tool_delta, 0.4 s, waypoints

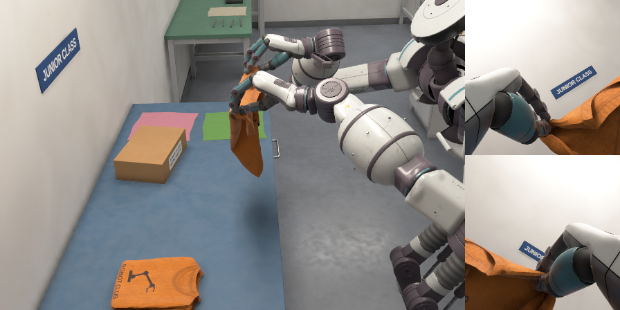R 35 569 1469, -76 65 -3, -65 -76 -3, 0, tips 23 50 154, 31 67 156, 6 62 155. L -2 572 1215, -70 66 27, 62 75 -23, 0, tips 23 -52 153, 31 -70 154, 6 -61 154. Base. Camera 1892, -2 51 86, 100 4 0

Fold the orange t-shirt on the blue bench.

R458468494504507493500t502531488i498481492m501490495 L550530497502500500501t502475489i499515494m501508496 B500500500
